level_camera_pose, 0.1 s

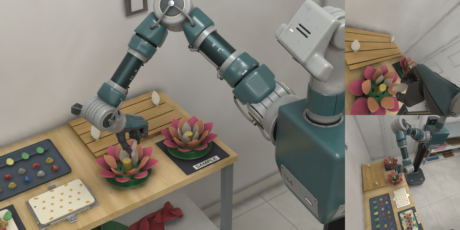R -159 911 1171, 10 99 4, 51 -9 85, 14, tips 14 27 124, 15 68 126, 6 45 64, -10 42 57, -22 41 52. Base. Camera 1035, -3 57 82, 100 5 0
R460728543510599504551491585014t500500500i500500500m500500500r500500500l500500500 B500500500

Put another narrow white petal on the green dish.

R460730543509599505553491584000t500506499i501495499l501499501
